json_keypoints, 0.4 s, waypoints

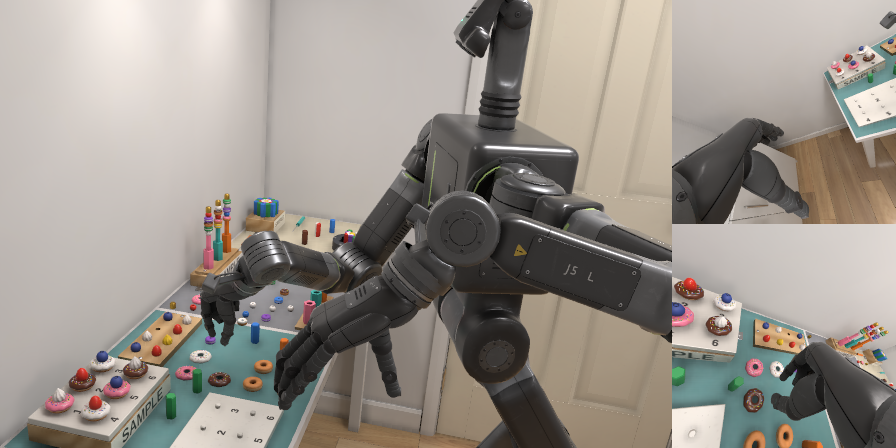R 454 -35 897, 1 -2 -100, 69 -72 3, 11, tips 15 28 125, 15 65 126, 6 43 74, -10 40 66, -21 40 60. L 276 440 1112, 0 0 -100, -100 0 0, 96, tips 15 12 123, 21 -106 124, 4 -106 125, -13 -107 122, -28 -104 102. Base. Camera 354 1010 1503, -10 -94 -33, -99 8 7
{"right": {"points": [452.1, -32.5, 1017.3, 443.1, -24.0, 897.0, 464.3, -46.2, 897.8], "thumb": [15.1, 28.5, 124.7], "index": [14.9, 64.9, 125.8], "middle": [6.3, 43.5, 74.3], "ring": [-9.7, 39.8, 65.9], "little": [-21.3, 39.5, 59.6]}, "left": {"points": [276.3, 440.5, 1232.0, 218.3, 440.4, 1112.0, 334.3, 440.6, 1112.0], "thumb": [15.0, 12.0, 123.1], "index": [21.1, -105.7, 124.2], "middle": [4.0, -106.2, 125.3], "ring": [-12.6, -106.9, 121.5], "little": [-28.1, -104.4, 102.2]}, "base": [0.0, 0.0, 0.000]}

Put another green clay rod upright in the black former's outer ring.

{"right": {"points": [478.2, 8.9, 1002.6, 466.4, 19.2, 882.7, 489.1, -1.5, 882.6], "thumb": [14.9, 28.3, 124.7], "index": [14.7, 64.7, 125.7], "middle": [6.2, 43.6, 74.4], "ring": [-9.7, 39.9, 65.4], "little": [-21.2, 39.5, 59.8]}, "left": {"points": [277.0, 440.3, 1231.9, 218.9, 440.3, 1111.9, 334.9, 440.4, 1111.9]}}
